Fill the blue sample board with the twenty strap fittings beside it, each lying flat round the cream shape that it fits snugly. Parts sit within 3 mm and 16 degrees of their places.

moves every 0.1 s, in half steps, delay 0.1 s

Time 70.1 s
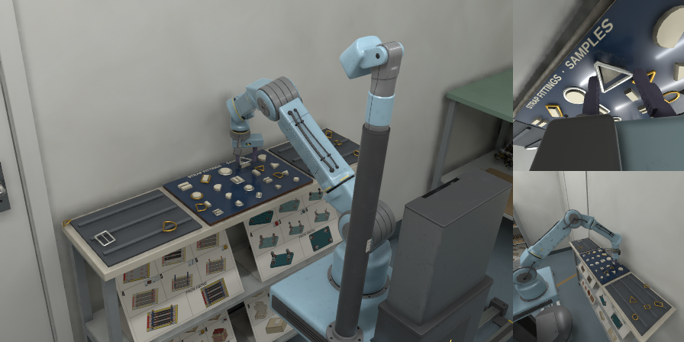C530 R492743684500600507599499516046e519655614

R500512500
R500510500
R500510500
R500510500
R500508500
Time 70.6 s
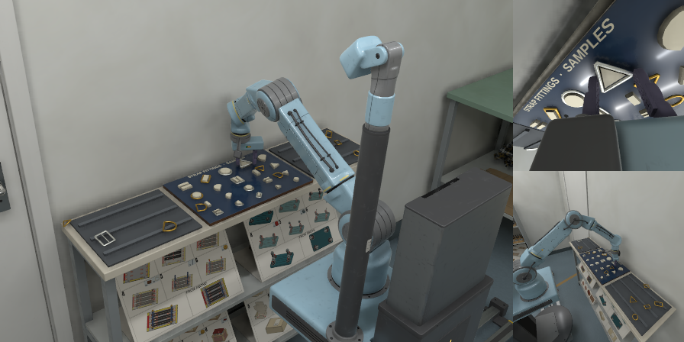C530 R492746684499600507599500516046e518656614

R500504500
hold
hold
R502500501500498500510
R502500501500498500508
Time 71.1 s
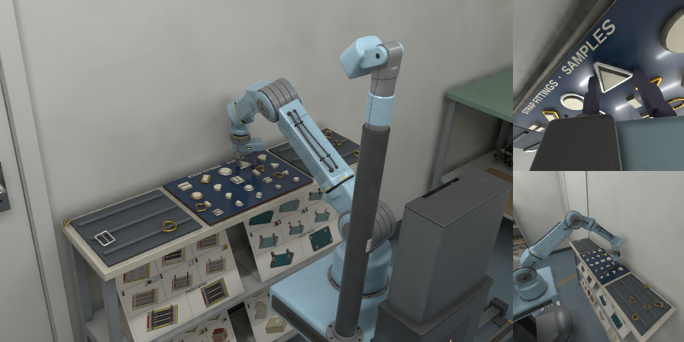C530 R491747684499600507599500516046e518656615

hold
hold
R500500500
R498492499
R498480499
R502468501
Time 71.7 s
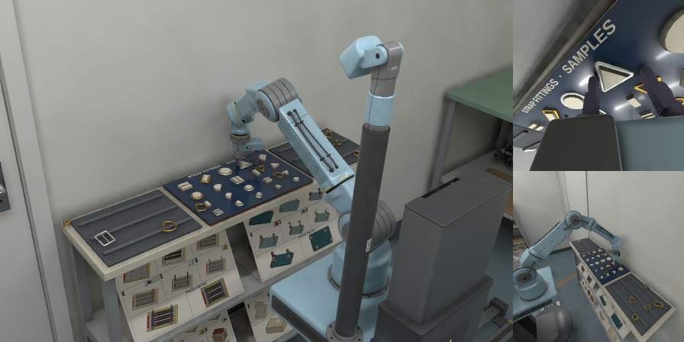C530 R491746684499600507599500517054e518656615

R512464505500500500492
R532466511
R554472519498498499500
R575484525497496500500
R587496530
